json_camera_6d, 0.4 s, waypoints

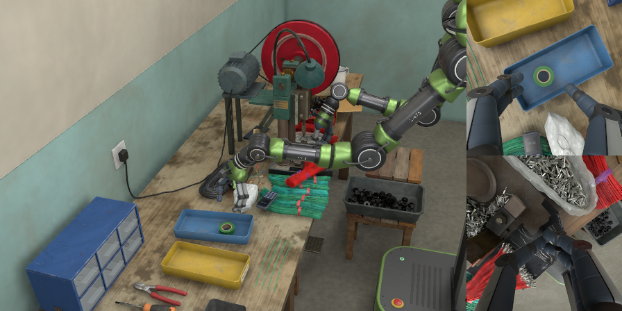R 378 -54 2070, 2 82 58, 84 -33 43, 0, tips 0 -6 145, 12 6 147, -12 5 146. L -16 162 1668, -22 94 25, -71 -33 62, 65, tips 0 42 145, 12 -40 147, -12 -41 147. Camera 1085, -6 -85 -52
{"right": {"position": [0.378, -0.054, 2.070], "rotation": [-0.545, -0.472, 0.693, 0.838, -0.330, 0.435], "gripper": 0.000, "thumb": [0.000, -0.006, 0.145], "index": [0.012, 0.006, 0.147], "middle": [-0.012, 0.005, 0.146]}, "left": {"position": [-0.016, 0.162, 1.668], "rotation": [-0.671, 0.039, -0.740, -0.709, -0.327, 0.625], "gripper": 0.065, "thumb": [0.000, 0.042, 0.145], "index": [0.012, -0.040, 0.147], "middle": [-0.012, -0.041, 0.147]}}

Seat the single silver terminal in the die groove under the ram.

{"right": {"position": [0.385, -0.063, 2.050], "rotation": [-0.660, -0.605, 0.445, 0.721, -0.344, 0.601], "gripper": 0.000, "thumb": [0.000, -0.005, 0.144], "index": [0.012, 0.005, 0.146], "middle": [-0.012, 0.005, 0.146]}, "left": {"position": [-0.015, 0.162, 1.667], "rotation": [-0.671, 0.040, -0.740, -0.709, -0.328, 0.625], "gripper": 0.066, "thumb": [0.000, 0.042, 0.145], "index": [0.012, -0.041, 0.147], "middle": [-0.012, -0.041, 0.147]}}
